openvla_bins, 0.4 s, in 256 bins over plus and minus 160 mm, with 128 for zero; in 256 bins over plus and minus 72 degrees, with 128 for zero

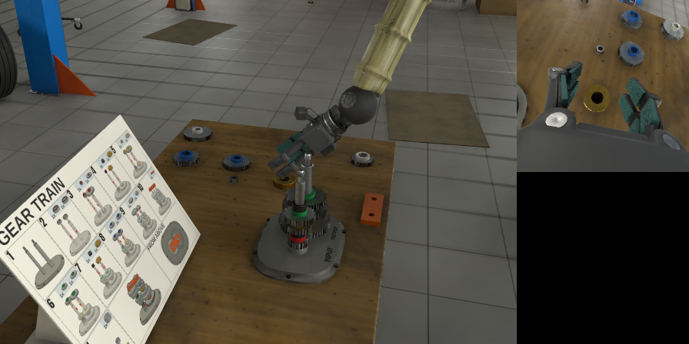R 59 -28 1348, -70 52 49, 25 -45 85, 75. Base. Camera 688, 1 -88 -48

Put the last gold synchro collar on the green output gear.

128 149 139 128 128 128 170 128 128 128
